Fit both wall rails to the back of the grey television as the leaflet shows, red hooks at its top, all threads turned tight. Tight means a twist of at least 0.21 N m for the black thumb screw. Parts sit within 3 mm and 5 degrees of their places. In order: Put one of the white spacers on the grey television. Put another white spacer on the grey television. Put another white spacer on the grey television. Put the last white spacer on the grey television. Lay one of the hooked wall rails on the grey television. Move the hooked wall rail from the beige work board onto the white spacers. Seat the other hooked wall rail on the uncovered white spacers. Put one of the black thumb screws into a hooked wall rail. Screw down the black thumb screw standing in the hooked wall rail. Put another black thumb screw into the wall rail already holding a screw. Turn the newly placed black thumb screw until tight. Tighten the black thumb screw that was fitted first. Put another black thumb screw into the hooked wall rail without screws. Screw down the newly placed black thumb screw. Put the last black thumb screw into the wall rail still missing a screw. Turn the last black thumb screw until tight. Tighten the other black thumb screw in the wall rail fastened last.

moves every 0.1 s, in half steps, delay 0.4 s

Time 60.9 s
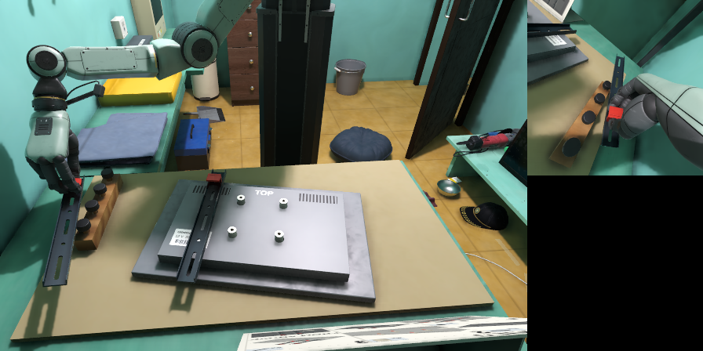C540 R391625396500600500506500400008t516544646i532575650m509568647r487551568e457572471

R500474500
R501484501
R500490500i498480493m499494497
hold
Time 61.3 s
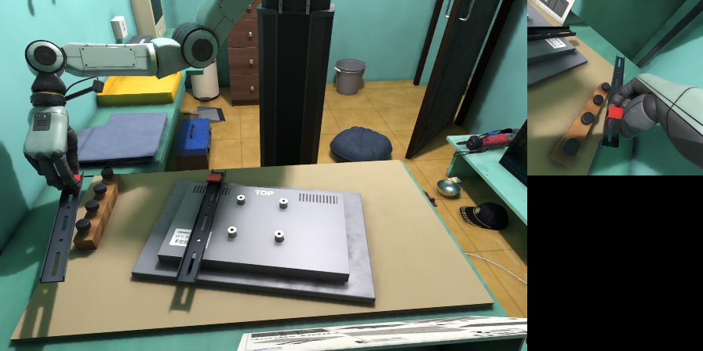C540 R391622396500600500506500400008t516544646i532575650m509568647r487551568e457572471

hold
R514500502498504496500
R530502503500508492500
R545502503502512489500
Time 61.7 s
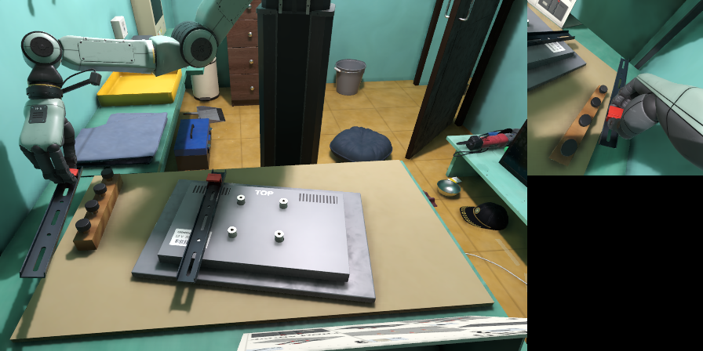C540 R391618396500600500506500400008t518544647i530575650m508567647r487551568e457571470

R554498503502516486500t511527489
R563498505503518484500
R564498506502518483500
R564504506503518481500
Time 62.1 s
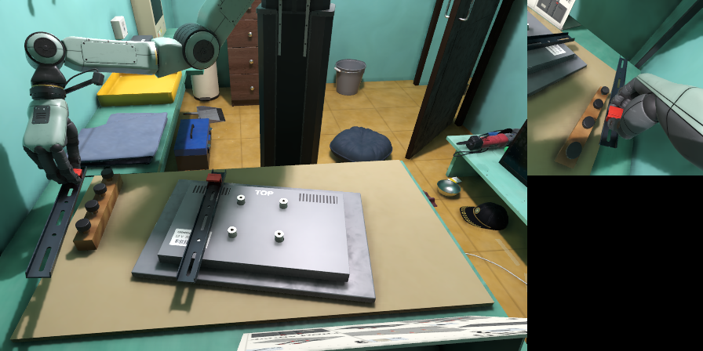C540 R394619396503600501503501400008t518544647i530575650m508567647r487551568e458573471

R563512505503518481500m499495498
R560526505502516483500
R555536504501514484500
R545540503499512486500
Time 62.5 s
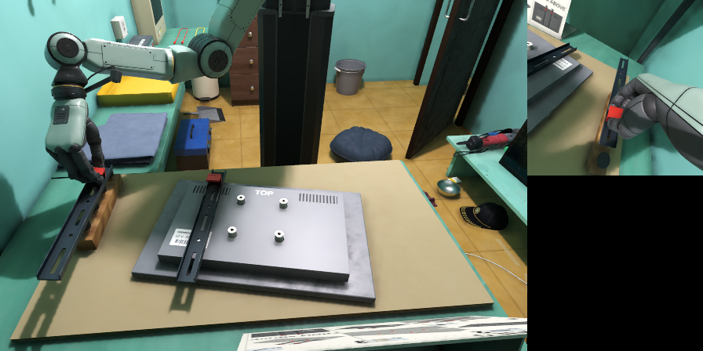C540 R408619397514599503490505401008t518544647i530575650m508567647r487551568e467581473

R536538502498510490500
R526530504498508493500
R516516503498504496500i497479492m499496499
R507506501
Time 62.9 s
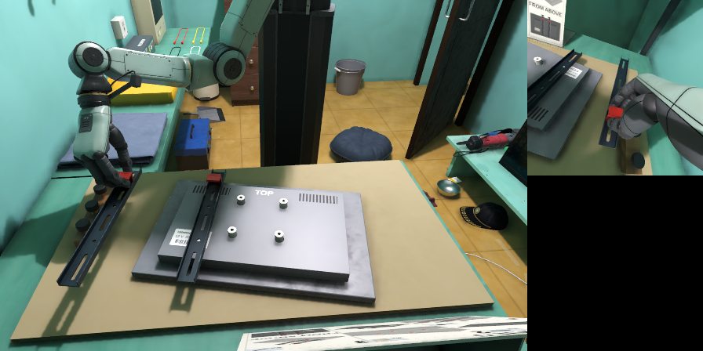C540 R422625398528596504478510403008t518543647i530575650m508567647r487551568e475587477

R501500499497500500500
hold
hold
R499504501
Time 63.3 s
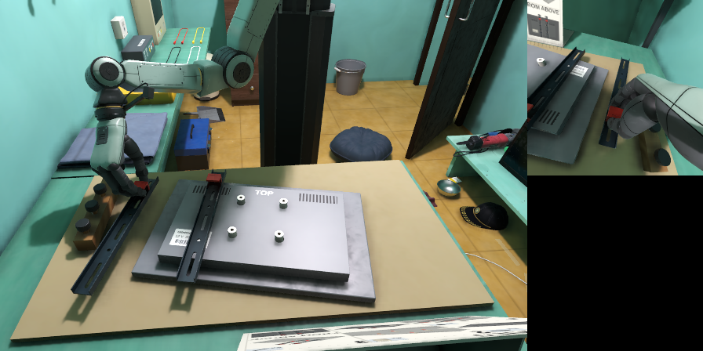C540 R428632399533594502473512404008t518543647i530575650m508566647r487551568e480590479

R499514501497498503500
R499522501497496503500
R500524500t511527489m500498500
R500522500496498502500
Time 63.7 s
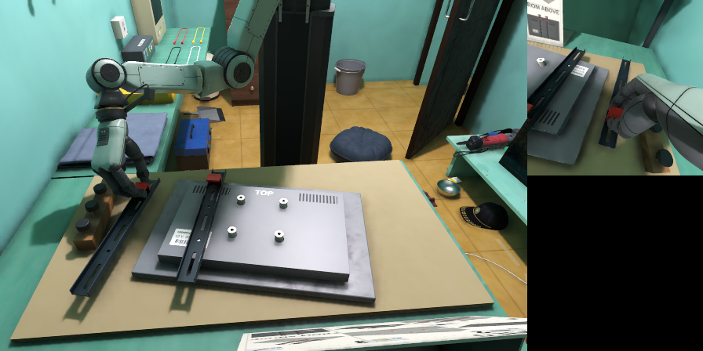C540 R428632399534594502473512404008t518543647i530575650m508566647r487551568e480590479

R500518500496496502500
R499514501
R499510501
R500506500
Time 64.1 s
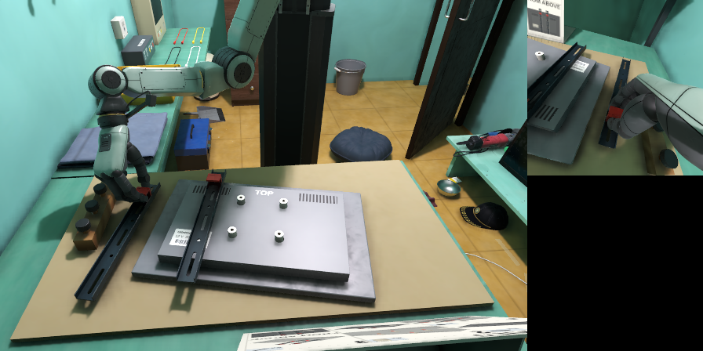C540 R428637399533595502475511404008t519543647i530575650m508566647r487551568e480591480

R501504501500500500500t508521492i498483494
R501502501t503507498i499494499m500499500
Rt500499500i500501500m500501500
hold
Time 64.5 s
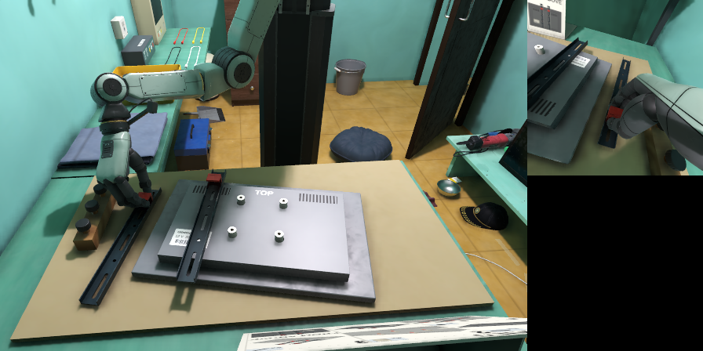C540 R427641399532595502477510403008t519543647i530575650m508566647r487551568e480591480

Ri500501500m500502500
Rt500500499i500502500
Rt501498500i500504501m500504501
Rt501492501i501508501m500512502r500499503
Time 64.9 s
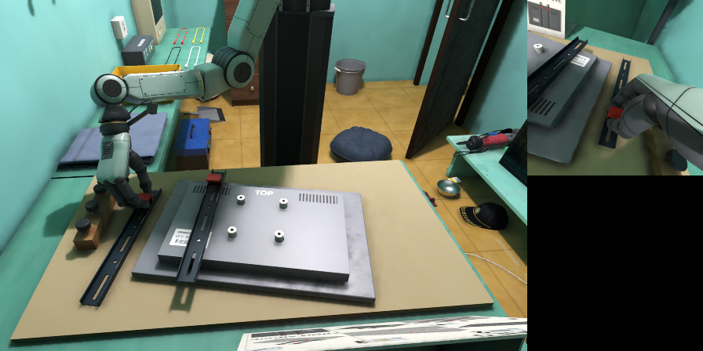C540 R427641399532595503477511403010t519542647i530576650m508566647r487551568e480591480

Rt501488501i501513500m500519502r500498507
Rt500490501i501514500m500520502r500497508
Ri501512500m500516502r500499507
Ri501508500m500510501r500500505
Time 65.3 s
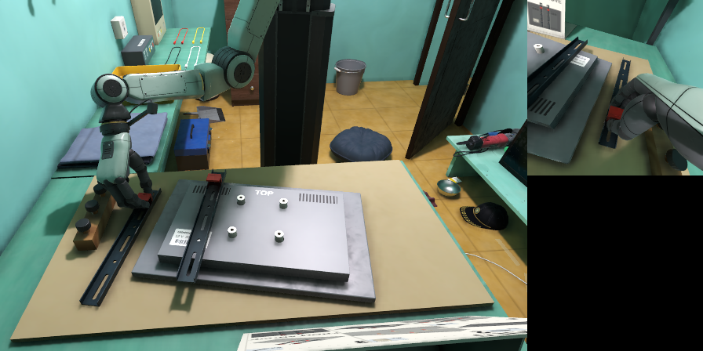C540 R427641399532595502477510403013t519540647i529577650m508568647r487551568e480591480

Rm500506501r500500503
Ri501503500m500502501
Rt500499500i501500501m500500501
Ri501499501m499498501r500500501
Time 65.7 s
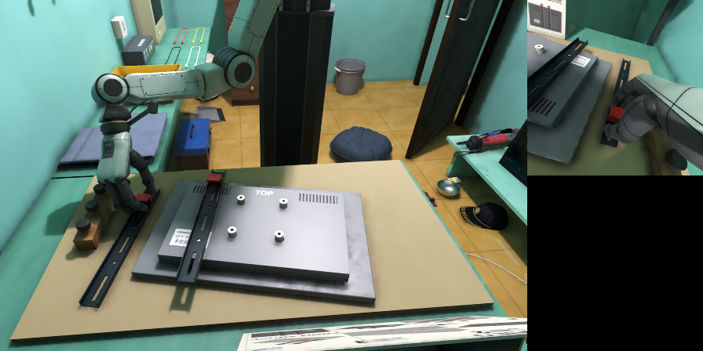C540 R428641399532595502477510403041t519529648i530589649m508589649r487548576e480591480

Ri500498501m499496501
Ri500497500m499495500
Rm499495499
R501506501503500500500i500497500m500495499
hold
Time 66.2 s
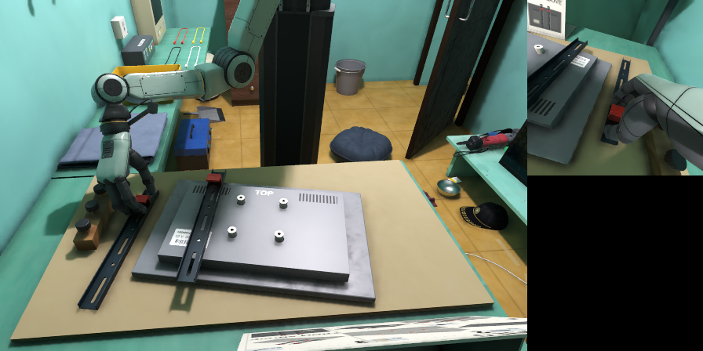C540 R427641399532595501477509403045t519528648i531592650m509592650r487548579e480591480

R503504500m500497500
R504502496i500498501
R502496491
R502486491
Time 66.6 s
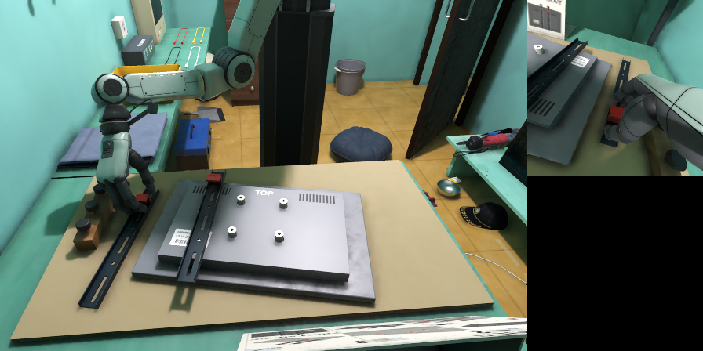C540 R427641399532595502476509403042t519527648i531589650m508587650r487548580e480591480

R501472493
R498462496i500500499m500501499
R499460499i500499499
R499468501i500498499m500501500
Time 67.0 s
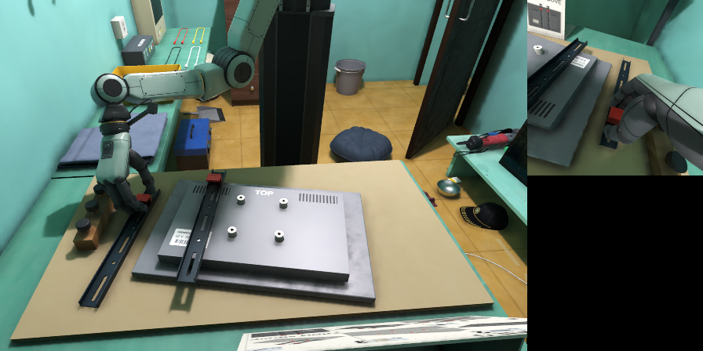C540 R428640398532595502476510403039t519527648i531587651m508584650r487548580e480591479

R500478500
R500490500i500499500
hold
hold
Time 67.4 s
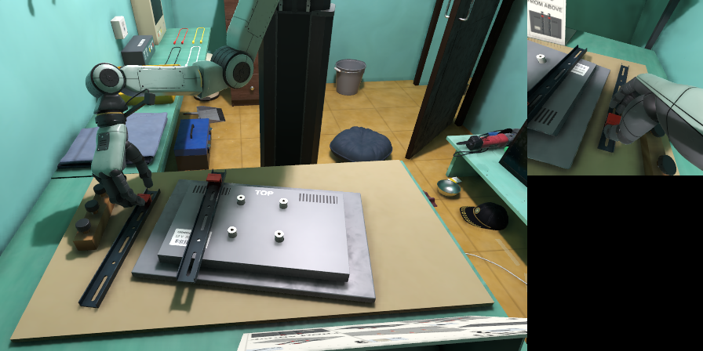C540 R428633397532595502476510403039t519527648i531586650m508584649r487548580e479590478

hold
Rt501499501i500503501m500499499
Rt500489503i498513503m499488493
Rt500475502i494523502m498474473
Rt500468499i493529499m499473456
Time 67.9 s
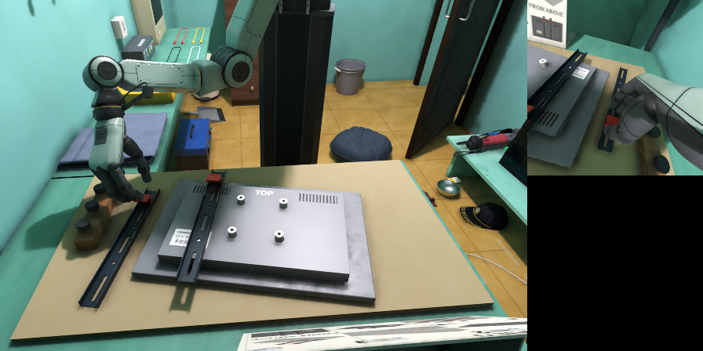C540 R428630397532595503477511403038t519527648i531585650m508585650r487548580e479589478

Rt500472497i493526496m502485456
Ri494516496m501495471
hold
Rm501498494
Rt501501501
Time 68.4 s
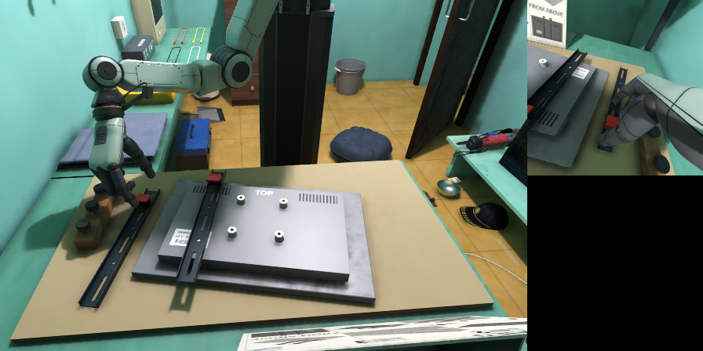C540 R428630397532595503477511403061t519503651i525609652m507558620r487548580e479589478

R500500497500506500500t501508501i500496501
R498502496499514499500t500512501i500493501
R498504493496524496500t500513500i500491501
R497506489494534495500t500511500i500491500
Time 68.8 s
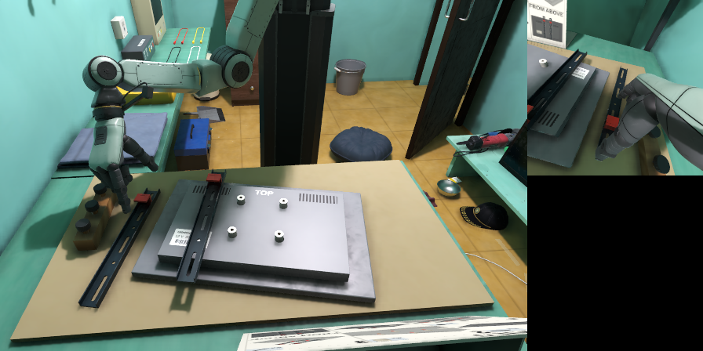C540 R428630397532595503477511403082t519488647i520625648m508553591r487548580e479589478

R496506486494540495500t500510500i500490500
R498508485494544497500t500511500i500490500
R498508485494546497500t500511500i500490500
R499508486493544496500t500511500i500490500
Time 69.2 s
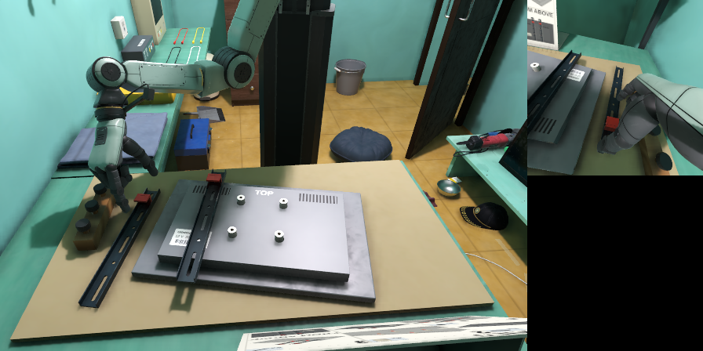C540 R427631396534594498467510406066t520500649i520617650m508552590r487548580e481591479

R499508486491544498500t500510500i500490500
R499508483491546498500t500509500i500490500
R499506483490546499500t500502500i500490500
R501508484492544500500t500502500i500495500
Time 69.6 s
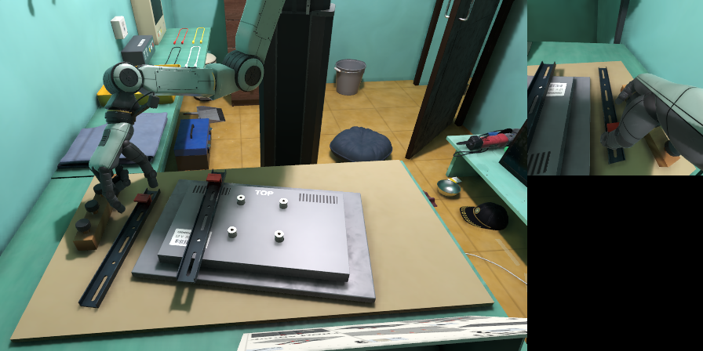C540 R426632392534593482438508422046t520513649i520604650m508552590r487548580e487595483

R501508484492544500500t500497500i499500500
R501508484492546500500t501508499i501493499m500500499r500500498
R501508484493546502500t500501500i500499500m499500500r499500500
R502508483493546502500t500503500i500497500r499500500
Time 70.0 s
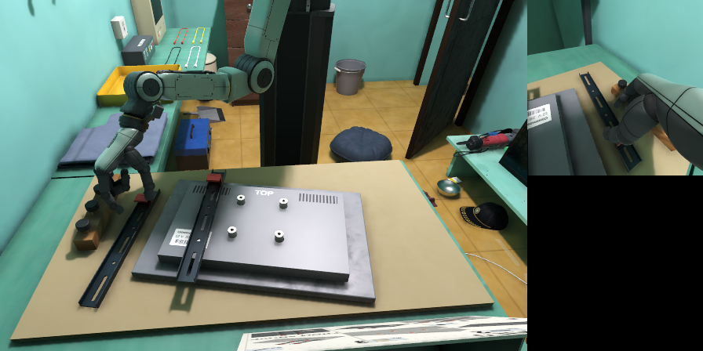C540 R426634388527590466415505447029t520524649i520591650m508552590r487548580e495598486

R502506483493542502500t500511498i501489498m500500498r500500498
R501508484493538502500t499499500i499500500m500500501r501500500
R499506489495530503500
R500502492496520502500i499506501
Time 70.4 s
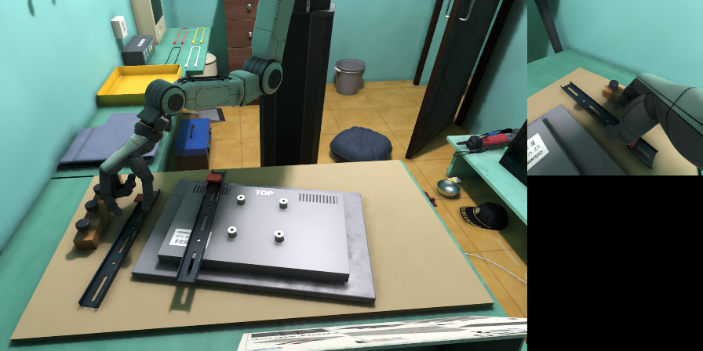C540 R425635384512588454402502479023t520527648i520586649m508552589r486548579e501599487

R500500494499510501500
R501500499500504500500
hold
R500500500
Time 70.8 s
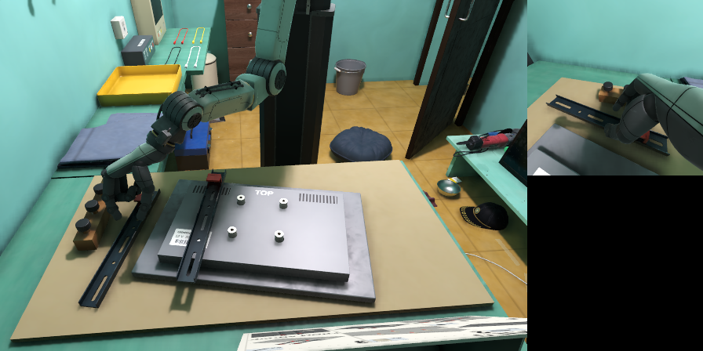C540 R425637381497585448400500507022t519528648i520585649m508552590r487548579e504599484

hold
R498504496
R498510490
R499516486
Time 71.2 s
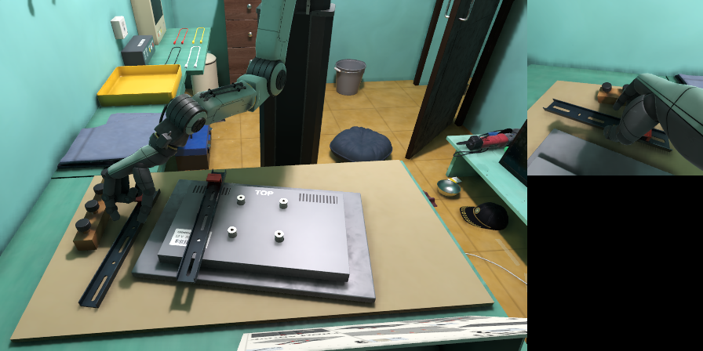C540 R425637380494585447401500512025t519525648i520586650m508552590r487548579e504599483

R499520486
R498520490
R498518496t501500500i500501500
R500514500t501504500i500497500
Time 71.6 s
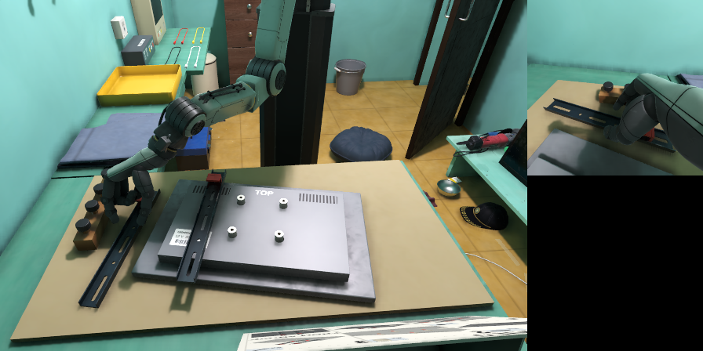C540 R424638378494585447401500512025t519525648i520586650m508552590r487548579e503599482

R500510500t500505500i500496500
R500506500
Rt500503500i500496500
Rt500498500i500496500
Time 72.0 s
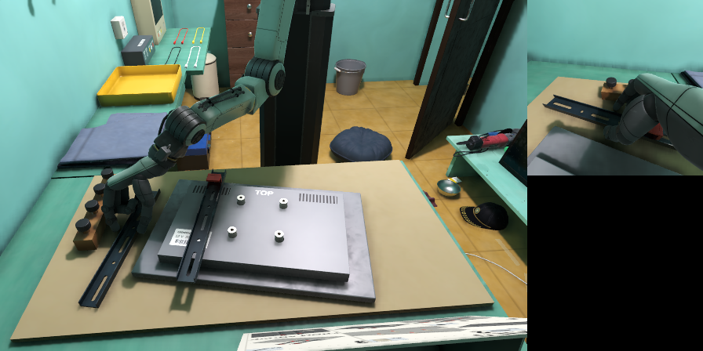C540 R424643377494585447401500512025t519525648i520587650m508552590r487548579e503598481

Rt500498500i500496500
Rt501508499i501494499m500501499
Rt502522495i503481495m500500497r500500497
Rt503534489i505469488m500500496r500500496
R500498500t504535488i506467487m500500496
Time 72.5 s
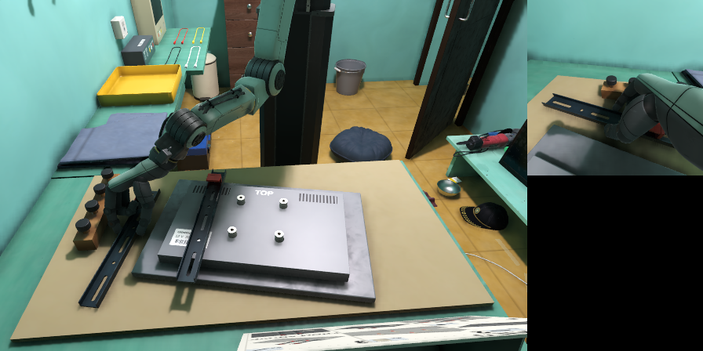C540 R424644377494585447401500512020t519528649i520582650m508552590r487548579e503598481

R500494500t503535487i506465486m500500496r500500497
R501482501m500500496r500500497
R503470500t504536487m500500496r500500497
R513460501t507537487i497469487m500500496r500500497
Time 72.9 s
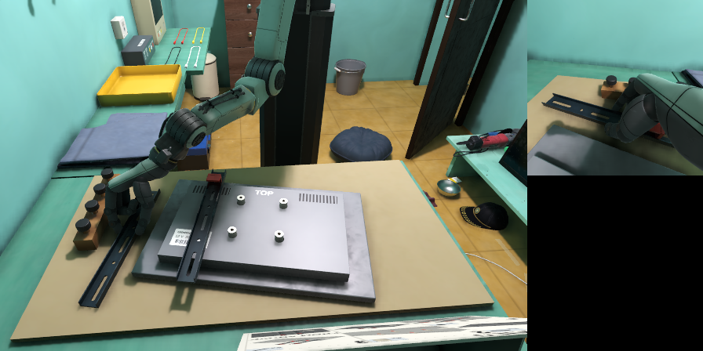C540 R424644377494585447401500512015t520532648i520580650m508552586r487549576e503598481

R530458503t504523491i497482492m500500496r500501497
R547450502i496488495m500500497r500501497
R564448504i493491497m500501497r500501497
R557462505t502481509i491518508m500500511r500499510
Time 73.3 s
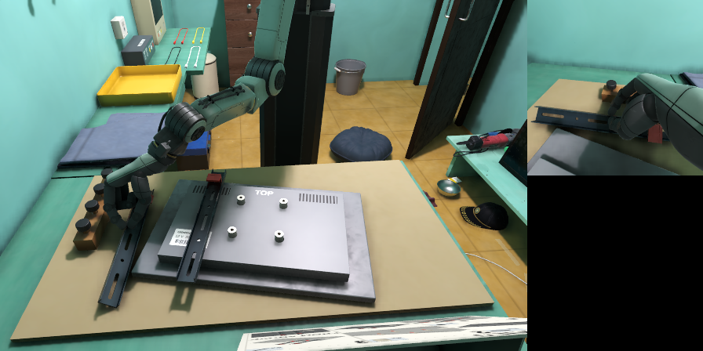C540 R425639377494585447401500512000t519551643i528558643m508552581r487549573e503598481

R528484501500500500500t507485509i496514507
Rt509490507i498510505m500500510
R499502499t507499503i500501502
Rt501504500i500496500
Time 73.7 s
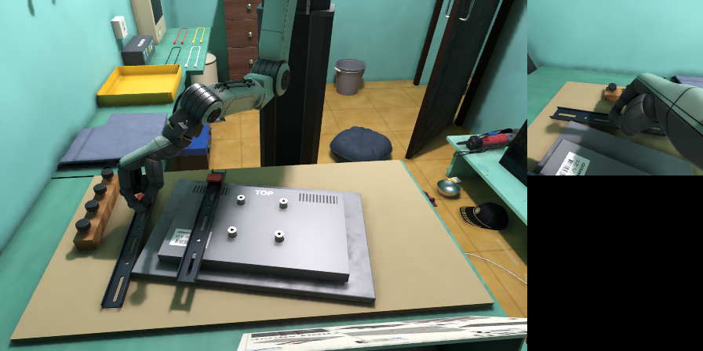C540 R436628378494585447401500512000t511559640i524556644m508553577r487550569e507599483

Ri500495500
R497502500500498503500t500501500
R489508498500496506500t500497500i500500499
R479516497500494508500t500493500i499508501
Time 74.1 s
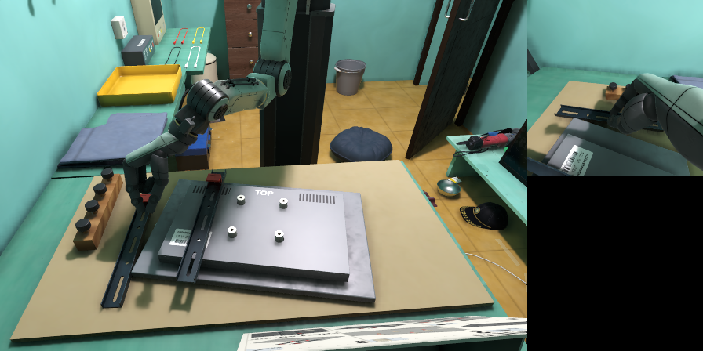C540 R437627377494585447401500512000t519548649i522567651m508552590r487549580e508600484

R471518496501492511500t501492500i499510500
R469520496501490511500t500495500i498512501
R467520495499488513500i499506499
R469522496501488514500t500499500i500501499
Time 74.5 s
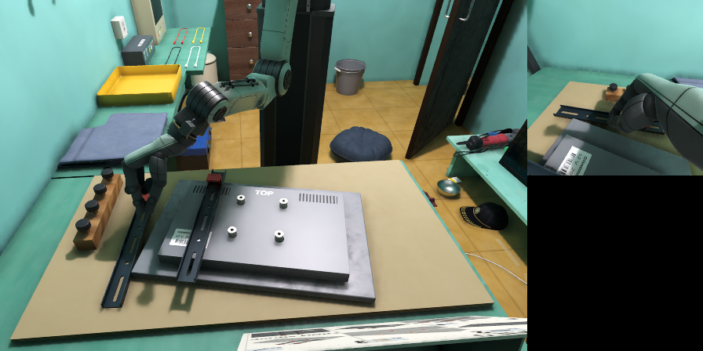C540 R436628377492585447401497510000t519546649i522563651m508552590r487549580e508600484

R471524496501490514500
R477522496499494510500
R486524498500496506500
R493524499
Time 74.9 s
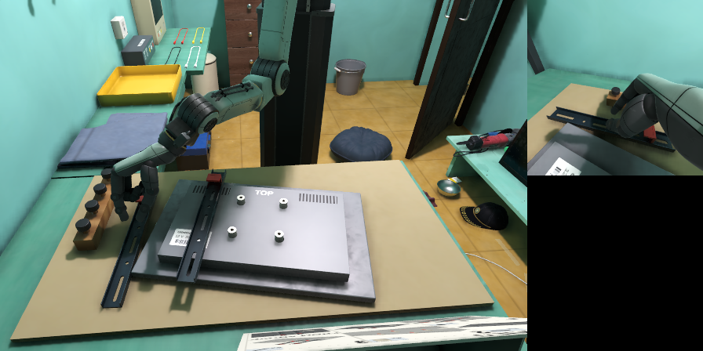C540 R428633376489584447401488501004t519540649i521574651m508552590r487549580e506600485

R497522500499500501500
R497516500
R496510502
R492506500
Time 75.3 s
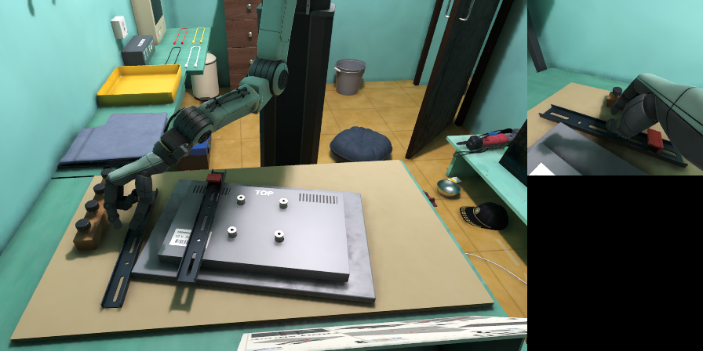C540 R424638375486584447402482497004t519540649i521572650m508552590r487549580e505599485

R486502501
R483498498
R484500499
R489500501
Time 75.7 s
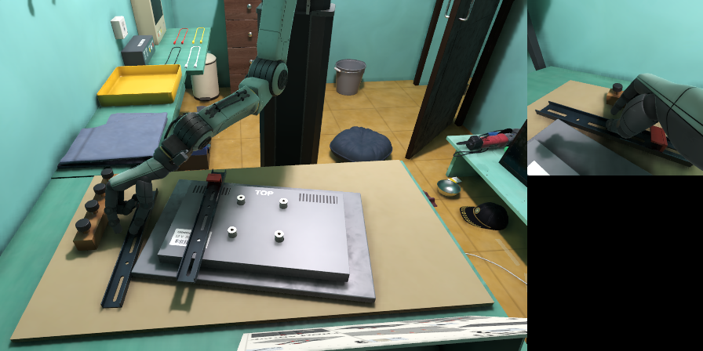C540 R423642375486583446402481497004t519540649i521572650m508552590r487549580e505599484

R494500500t500502499
R499498499t500502499
R503490500t500502499
R504484501t500499500i500503500
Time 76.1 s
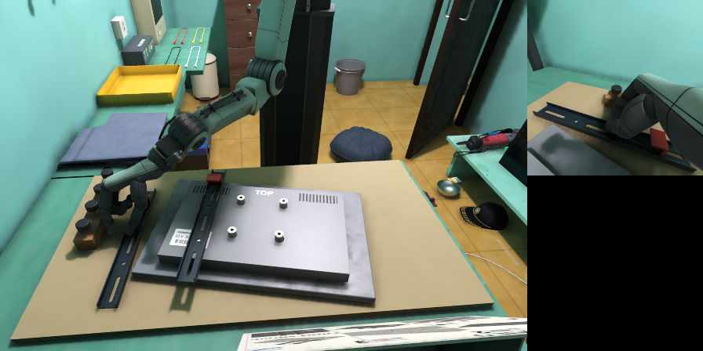C540 R420642375486583446402481497006t520538649i521572650m508552590r487549580e503599483

R507484504500500497500t499494500i499506500
R509484505500500494500t500490501i499509500
R509490508501500490500t500489500i499511500
R508494509502500489500t500491500i499509500
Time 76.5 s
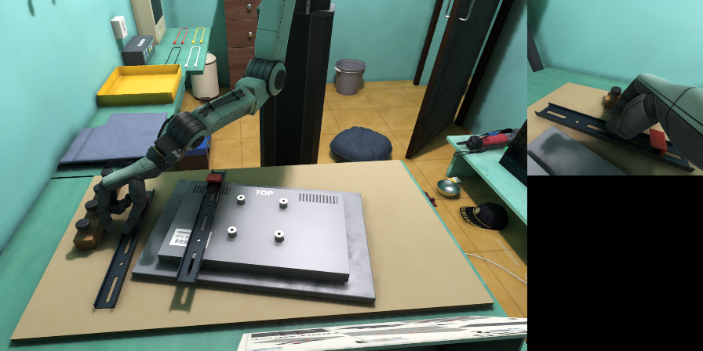C540 R420640375486583446402481497003t520540648i521573650m508552590r487549580e503599483

R508496509501500487500
R508496509499500486500
R508496509501500487500
R509496508499500489500
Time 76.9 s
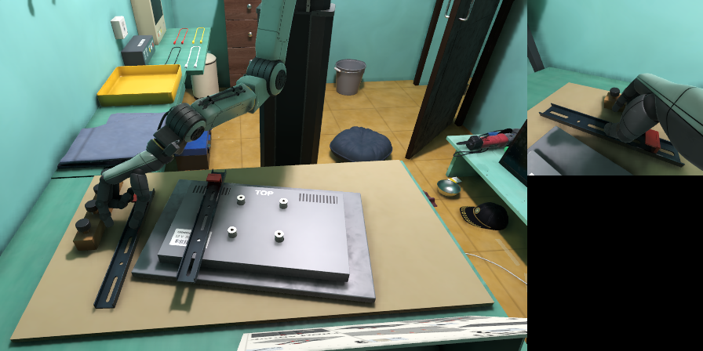C540 R422638377490584447401487497020t519529649i520584650m508552590r487549580e504599484

R507498507500498492500
R504500504501498493500
hold
R500498500
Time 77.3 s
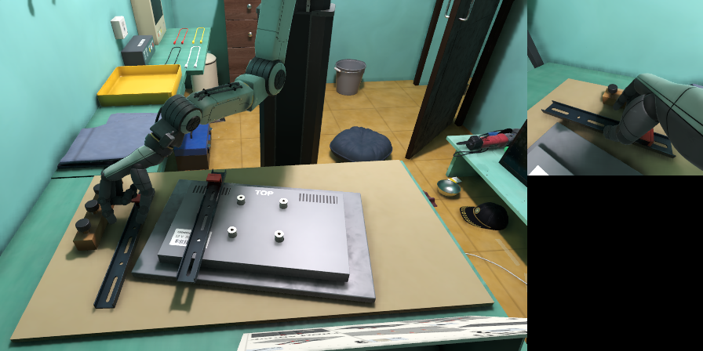C540 R424637379498585447400496497025t519525649i520587650m508552590r487549580e503599485

hold
hold
R500506494500502500500
R501514487
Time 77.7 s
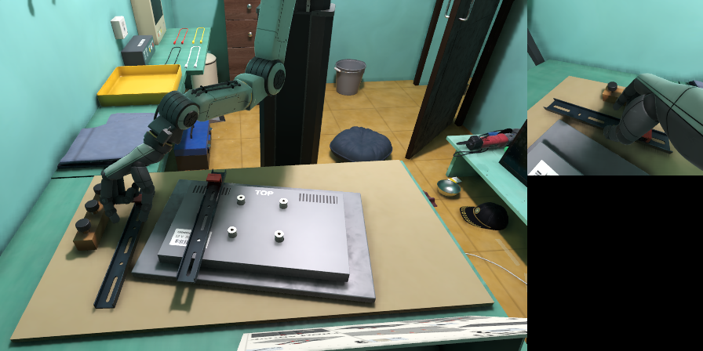C540 R425637380502585447400501496025t519525649i520587650m508552590r487549580e503599485

R501518484500502500500
R502520486
R502520491
R501518499t500502500i500497500
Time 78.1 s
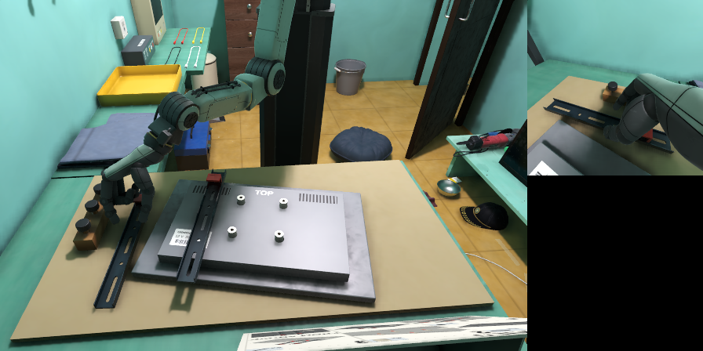C540 R425637379502585447400500497025t519525649i520587650m508552590r487549580e503599485

R500514500t500505500i500494500
R500508500499502501500t500505500i500494500
R500504500t500504500i500494500
Rt501499500i501494500
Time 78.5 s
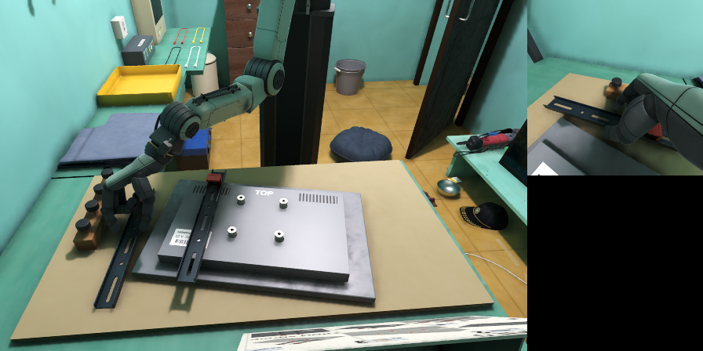C540 R425642376502585447400501498025t519525649i520587650m508552590r487549580e502598483

Rt501507499i501492498m500500499r500500499
Rt502521494i504479493m500500497r500500497
Rt503534489i505469488m500500496r500500496
Rt503537487i506466486m500500496r500500496
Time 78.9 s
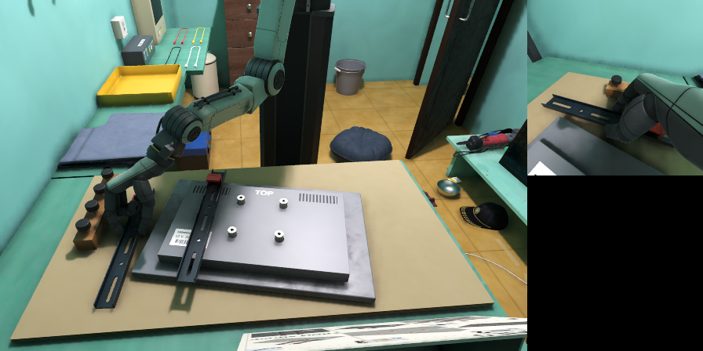C540 R425643376501584447400500499019t519529649i520581651m508552590r487549580e502599483

Rm500500496r500500497
R500496500m500500496r500500497
R500492500m500500496r500500497
R500484500m500500496r500500497
R500474500t505536487m500500496r500501497
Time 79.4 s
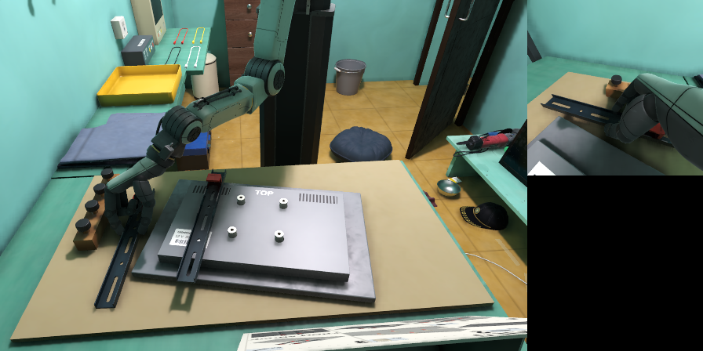C540 R425644376501585447400500499016t519530648i520579650m508553586r487549576e502599483

R500468500
R500466500m500501497r500501497
R500472500
R500480500
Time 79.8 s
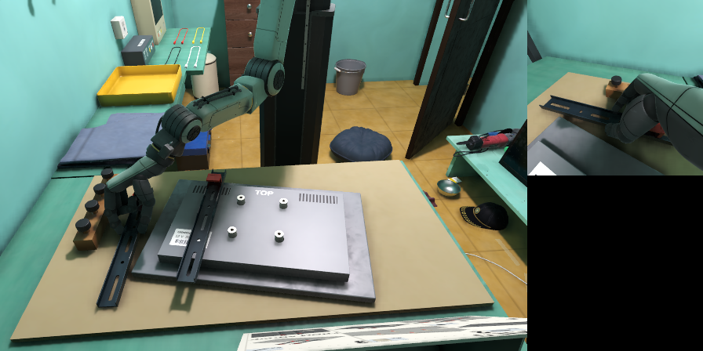C540 R425642376501585447400500499016t518531648i520579650m508553580r487549572e502599483

Rr499502499
hold
hold
R517486502
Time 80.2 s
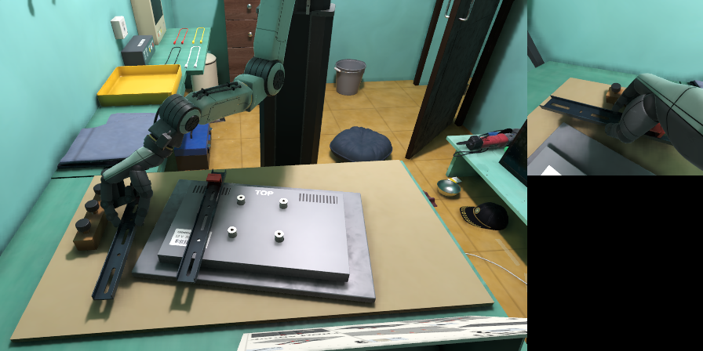C540 R425636376501585447400500499016t518531648i520579650m508554576r487550569e502598483

R536474502500502500500
R554462506
R570456506501504499500
R581454505501504499500
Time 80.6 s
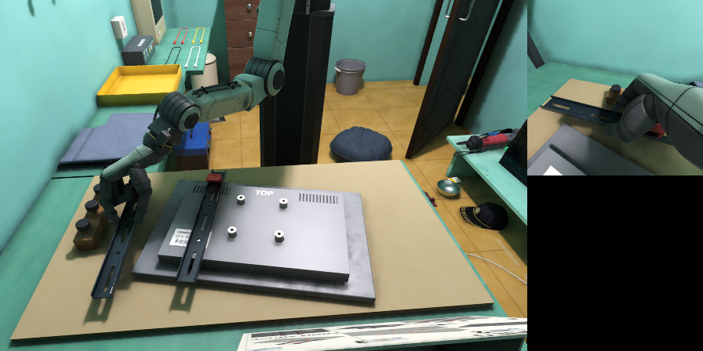C540 R425635376501585447400500499016t518531648i520579650m508554576r486552568e502598482

R585456507500504500500
R590462508499506499500
R594470506500506497500
R595478505501504499500
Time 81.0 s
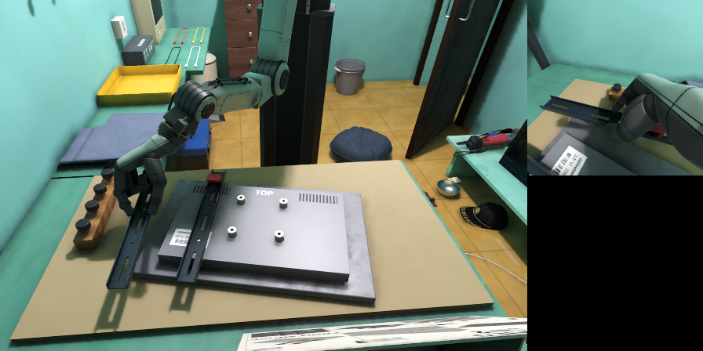C540 R436628377500585447400500501016t518531648i520579650m508554576r486552568e507600485

R597488506501504499500
R598498507500506497500t506536487
R598504507500506497500
R598510507500504497500
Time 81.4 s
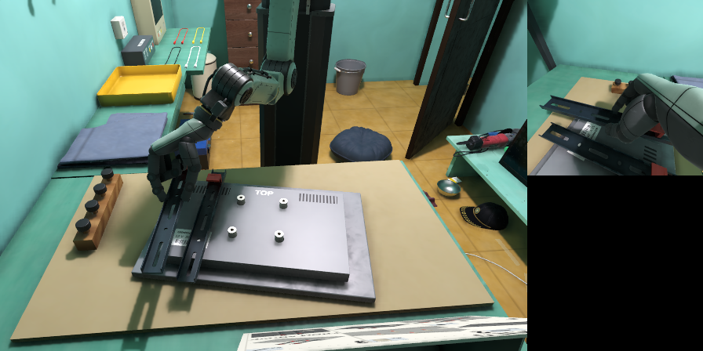C540 R456620379498584446400500505016t518531648i520579650m508554576r486552568e513601489

R598514507500504497500
R598518507501504499500
R595518508501504499500
R587518505500504497500
